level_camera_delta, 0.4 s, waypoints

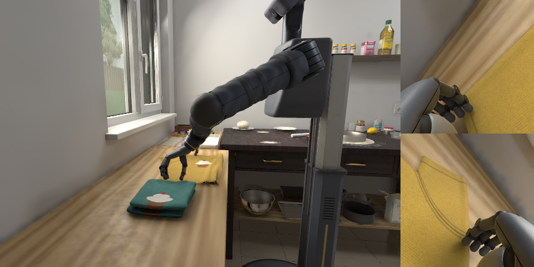R -56 334 1260, 0 98 21, -99 -3 13, 44, tips 15 17 125, 21 76 125, 4 77 126, -12 77 121, -28 79 109. L -107 333 887, -6 98 -21, 99 4 -14, 45, tips 15 -17 124, 21 -76 126, 4 -77 125, -12 -77 122, -28 -79 109. Base. Camera 1206, 0 17 99, 100 0 0

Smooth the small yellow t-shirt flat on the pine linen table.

R500503500500500500499t500500500i500500500m500500500l500500500 L500504499500499500501t500500500i500500500m500500500r500500500l500500500 B500500500
